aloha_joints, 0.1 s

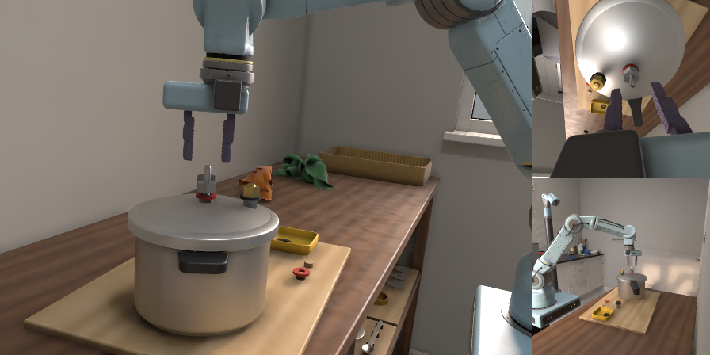R joints -20 32 22 77 -38 87 -105, 526 311 231, 1 0 -100, 84 54 1, 37. Torso joints 488. Camera 220 852 335, 40 -89 -21, -90 -42 8
[-0.356, 0.551, 0.382, 1.338, -0.655, 1.525, -1.841, 0.52, 0.488]

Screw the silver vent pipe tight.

[-0.356, 0.561, 0.381, 1.370, -0.641, 1.472, -1.805, 0.52, 0.488]
